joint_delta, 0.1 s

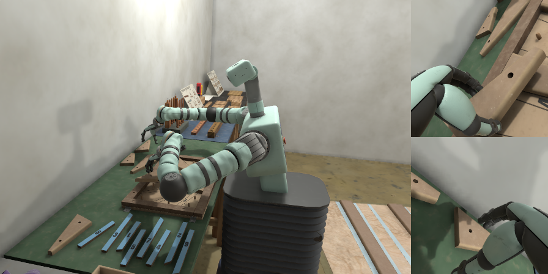R joints 77 56 -51 80 75 -85 75, 696 -263 64, -1 0 -100, 98 -17 -1, 77, tips 13 -6 105, 18 84 106, 4 84 105. L joints 66 59 -46 127 78 -97 85, 505 128 67, 1 0 -100, -94 34 -1, 47, tips 13 -8 104, 17 -67 105, 3 -70 106. Torso joints 145. Base. Camera 73 1218 638, 18 -93 -32, -98 -21 4

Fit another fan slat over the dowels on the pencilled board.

R500500500500500500500501t500500500m500501500 L515469473564509474530485t500484498i500508499m500507499 B500500500
